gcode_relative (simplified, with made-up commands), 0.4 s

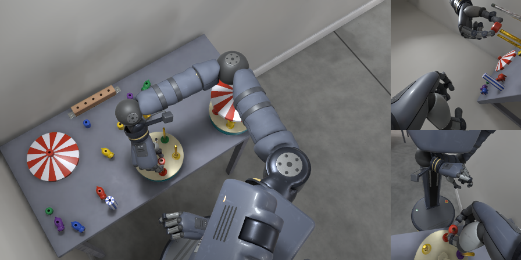R 378 -95 970, -16 -30 -94, -67 74 -12, 8, tips 15 31 124, 15 64 125, 7 44 65, -10 42 58, -22 41 53. L 240 44 931, 51 61 -60, -63 -21 -75, 25, tips 16 -19 107, 17 -75 107, 6 -43 74, -10 -40 66, -21 -39 59. Base. Camera 104 154 2216, 19 -30 -94, -77 -63 4

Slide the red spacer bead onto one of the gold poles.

T1 G91 G1 X0.4 Y0.0 Z-8.4 A0.0 B0.0 C0.0 S0.0
T2 G91 G1 X0.0 Y0.0 Z0.0 A0.0 B0.0 C0.0 S25.0
